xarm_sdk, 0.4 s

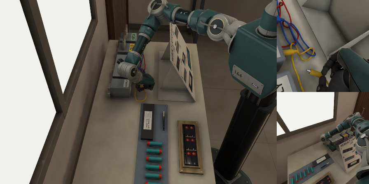R 250 -411 34, -1 -1 -100, -100 2 1, 0, tips 17 37 106, 19 53 108, 6 45 63, -11 42 56, -22 42 51. Base. Camera 826 384 1012, -39 -58 -71, -83 56 1
arm.set_servo_cartesian([249.9, -411.2, 34.1, 179.7, -0.4, -91.0])
arm.set_gripper_position(0)
arm.move_thumb(17.1, 37.1, 106.3)
arm.move_index(18.9, 53.0, 107.8)
arm.move_middle(6.5, 44.8, 63.0)
arm.move_ring(-10.5, 42.5, 56.0)
arm.move_little(-21.9, 41.5, 51.0)
base.move(0.0, 0.0, 0.0)

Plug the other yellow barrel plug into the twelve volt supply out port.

arm.set_servo_cartesian([257.5, -408.4, 41.3, 180.1, -1.7, -69.8])
arm.move_thumb(18.3, 44.2, 102.8)
arm.move_index(20.0, 46.5, 104.3)
arm.move_middle(6.5, 44.9, 63.1)
arm.move_ring(-10.8, 42.7, 55.6)
arm.move_little(-21.1, 40.6, 51.8)
base.move(0.1, -0.1, 0.0)
